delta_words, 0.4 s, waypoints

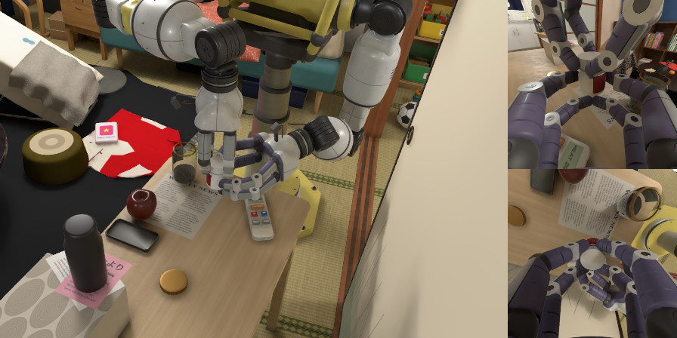R -17 822 965, 3 100 -1, 2 1 100, 14, tips 30 -18 232, 29 21 233, -29 21 233, -29 -19 233. L -6 889 973, -84 17 -51, -52 0 85, 49, tips 29 36 235, 29 -38 235, -29 -10 226, -29 11 226. Camera 986, 6 65 76, 100 -9 0

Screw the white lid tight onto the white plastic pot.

R up 1 tipaway 1 cw 35 close 14t499519492i500467484m500468485r500535483 L down 1 tipaway 0 close 15t500470489i501542484m500512495r500488495
